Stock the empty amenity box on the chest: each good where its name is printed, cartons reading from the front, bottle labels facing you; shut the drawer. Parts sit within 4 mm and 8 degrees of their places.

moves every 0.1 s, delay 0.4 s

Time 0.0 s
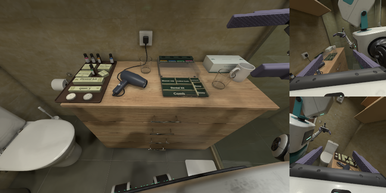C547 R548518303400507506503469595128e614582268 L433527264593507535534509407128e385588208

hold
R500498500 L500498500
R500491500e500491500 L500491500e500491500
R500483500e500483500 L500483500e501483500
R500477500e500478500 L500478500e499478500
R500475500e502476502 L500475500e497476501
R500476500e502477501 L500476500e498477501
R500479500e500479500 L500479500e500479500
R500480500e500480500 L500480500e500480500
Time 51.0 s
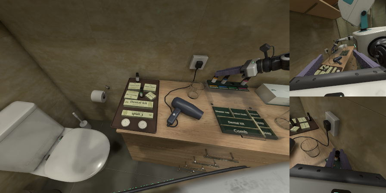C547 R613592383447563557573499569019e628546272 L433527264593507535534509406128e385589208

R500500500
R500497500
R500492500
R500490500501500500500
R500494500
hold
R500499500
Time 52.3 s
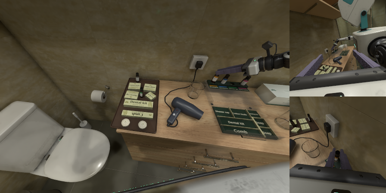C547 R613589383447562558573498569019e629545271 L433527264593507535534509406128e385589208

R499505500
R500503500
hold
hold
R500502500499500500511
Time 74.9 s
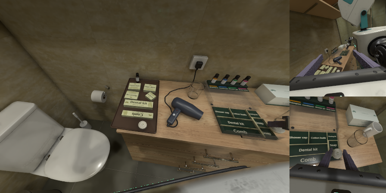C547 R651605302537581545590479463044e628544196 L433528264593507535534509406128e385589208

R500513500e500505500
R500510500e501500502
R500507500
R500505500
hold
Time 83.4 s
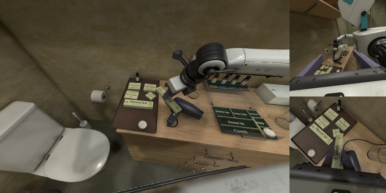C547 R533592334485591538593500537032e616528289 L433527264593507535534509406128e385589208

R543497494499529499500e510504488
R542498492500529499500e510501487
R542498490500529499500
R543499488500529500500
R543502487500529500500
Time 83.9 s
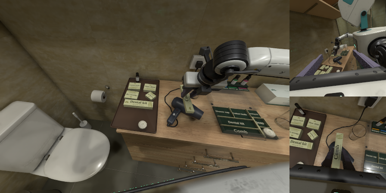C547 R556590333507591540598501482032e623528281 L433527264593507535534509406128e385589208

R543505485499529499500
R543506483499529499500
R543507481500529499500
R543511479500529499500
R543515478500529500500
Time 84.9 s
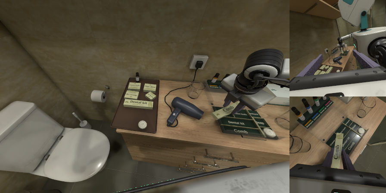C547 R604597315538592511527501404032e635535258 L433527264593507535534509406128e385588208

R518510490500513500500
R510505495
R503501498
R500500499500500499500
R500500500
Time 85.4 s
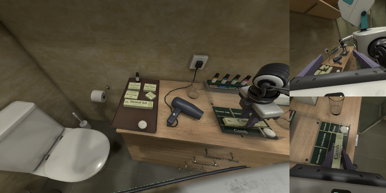C547 R620606305540592495489500401032e637538248 L433527264593507535534509406128e385588208

R500500501500500500500
R500501500
R499508498
R498516497500501499500
R498516498
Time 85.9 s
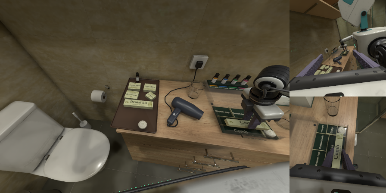C547 R621607305541591495488500401032e637538248 L433527264593507535534509406128e385588208

R499511500
R500507500
R500504500
hold
R500503500
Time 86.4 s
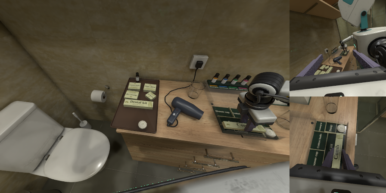C547 R621613304541591494487500401032e637538249 L433527264593507535534509406128e385588208

hold
hold
R500502500500500500505
hold
hold
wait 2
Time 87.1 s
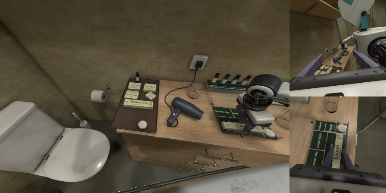C547 R621614304542591495486500401032e637538249 L433527264593507535534509406128e385588208

hold
R500498500
R500493502
R500488504
R501489513
R503494522
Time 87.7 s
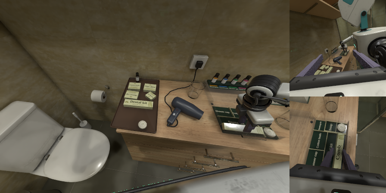C547 R621614304542591494487500401037e637538249 L433527264593507535534509406128e385588208

R504500527
R504506526
R502513516
R501517504
R499512495
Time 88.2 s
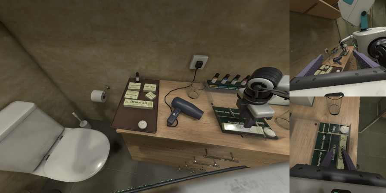C547 R622610311541591494486500401037e636537255 L433527264593507535534509406128e385588208

R498504491
R499501490
R499500492
R500500495
hold
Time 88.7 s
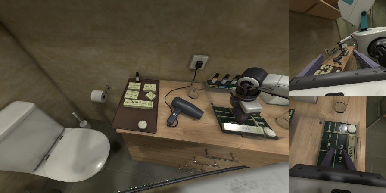C547 R622616315541591494486500401037e635538258 L433527264593507535534509406128e385588208

R500498502
R500496504
R500497503
R500499501
hold
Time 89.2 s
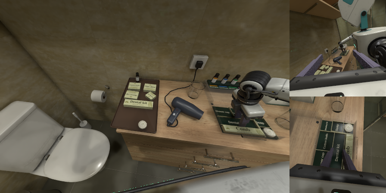C547 R622616312542591495487500401037e635538256 L433527264593507535534509406128e385588208

hold
R496491502500499500500
R490482505500497500500
R479480509500493498500
R469480514500490497500
R462480518499487497500
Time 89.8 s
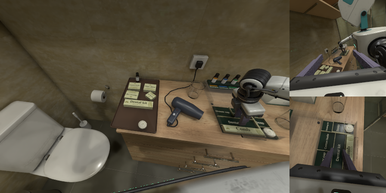C547 R622615313541591494487500401037e635537257 L433527264593507535534509406128e385588208

R458479520499485497500
R456479521500485496500
R455479521501485496500e477491538
R454481521501485497500e475489536
R453484522501485497500e470485536
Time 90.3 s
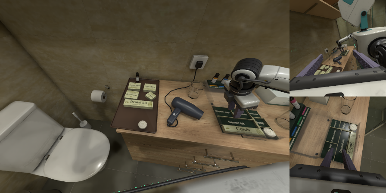C547 R609604320545589501502500400037e632536267 L433527264593507535534509406128e385588208

R453490523501484497500e466479534
R451494523501483497500e463475531
R451497523502483497500e460476528
R451499523502484497500e460484525
R450499524502484497500
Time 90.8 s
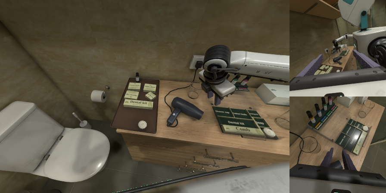C547 R581593332549586517533500406037e614528291 L433527264593507535534509406128e385588208

R449499524503483497500
R449499523503482498500
R450500523503483498500
R450504524503483498500
R450508523504483498500
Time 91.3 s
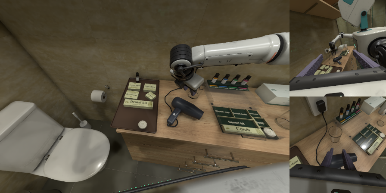C547 R553592345546581535561499421037e591521305 L433527264593507535534509406128e385588208

R451511523504483498500e467504507
R451514523504483499500
R451514523504483499500
R451515523504483499500
R451515523504483499500
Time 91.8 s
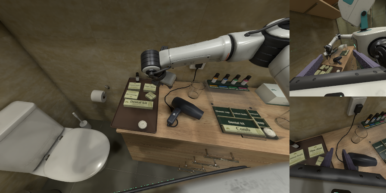C547 R525594358536577553583499444037e571523311 L433527264593507535534509406128e385588208

R451515522504484500500
R455513521504485500500
R462512518503486500500
R471510514503489500500
R480507510502493501500e490503498
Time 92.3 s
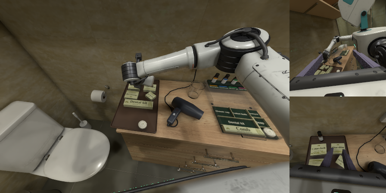C547 R498602370520572567596499472037e553530312 L433527264593507535534509406128e385588208

R489504506501496501500e494501499
hold
hold
hold
hold
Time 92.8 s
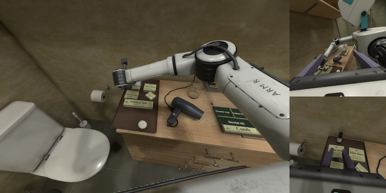C547 R481607377506569572600500491037e545534311 L433527264593507535534509406128e385588208

R501501502500500500540
R501503504500500500540
R501506505500500500540
R500506506500500500540
R501506506500500500540
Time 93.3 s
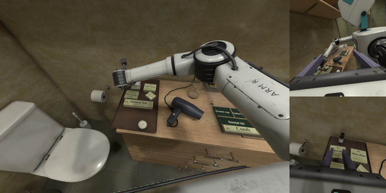C547 R481607378506568573600500492037e545534311 L433527264593507535534509406128e385588208

R501506506500500500537
R501507506
R501506505
R501505503
R500505501
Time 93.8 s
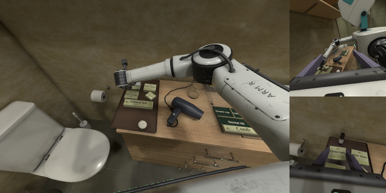C547 R481610381506568573600500492077e544537311 L433527264593507535534509406128e385588208

R500507501
R500509502
R500508502
R500506502
hold
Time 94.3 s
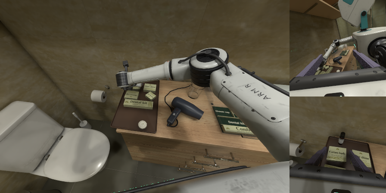C547 R482613383506568573600500492095e543539311 L433527264593507535534509406128e385588208

hold
hold
R500500500500500500485
hold
hold
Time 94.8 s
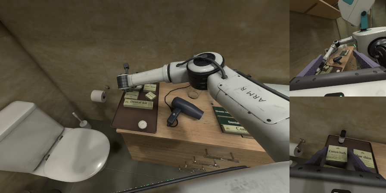C547 R482616384506568573600500492095e543541311 L433527264593507535534509406128e385588208

hold
hold
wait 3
R501488500
R505477499
R519474497
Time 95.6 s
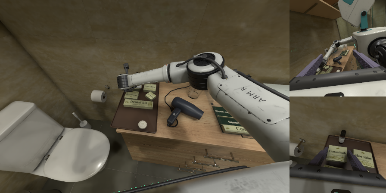C547 R482616384506568573600500492082e543541311 L433527264593507535534509406128e385588208

R534477496
R548478495e548476503
R555481493e553476499
R558483491500501500500
R559484490
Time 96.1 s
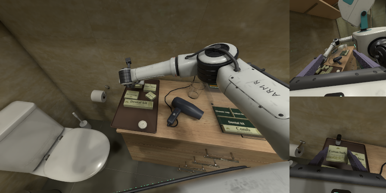C547 R490606382506568573600500492082e553533312 L433527264593507535534509406128e385588208

R559483490
R558483489499501499500e553486480
R558484488e552487475
R558485487e552491470
R557485485500501500500
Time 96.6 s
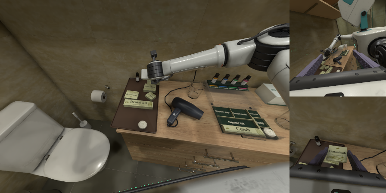C547 R520596378506568573600501492082e584523308 L433527264593507535534509406128e385589208

R557485484500502500500
R557489482
R557495481
R556499479
R556500477
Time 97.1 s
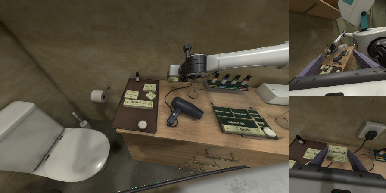C547 R552587370507568573600500490082e613520290 L433527264593507535534509406128e385588208

R555501475
R555502474499502500500
R554504473
R553507473
R551515472
